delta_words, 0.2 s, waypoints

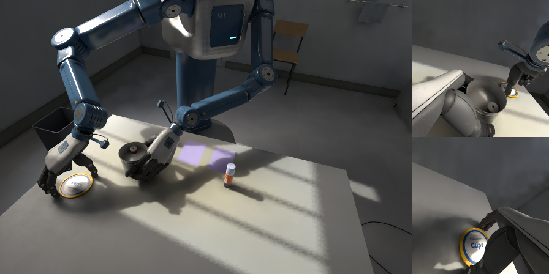R -452 696 502, -3 100 -1, -76 -3 -65, 117, tips 21 -2 176, 33 134 178, 9 137 178, -14 57 94, -30 55 84. L -244 667 602, -76 65 2, 1 -1 100, 103, tips 22 -10 177, 30 -138 180, 6 -131 178, -17 -131 173, -39 -131 154. Camera 717, 4 66 75, 100 -6 0

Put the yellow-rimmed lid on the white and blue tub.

R right 1 down 1 tipaway 0 close 19t500506500i500495500m500494500r500500500l500500500 L right 3 up 3 open 18t499516500i500493499m500491500r500491500l500491496
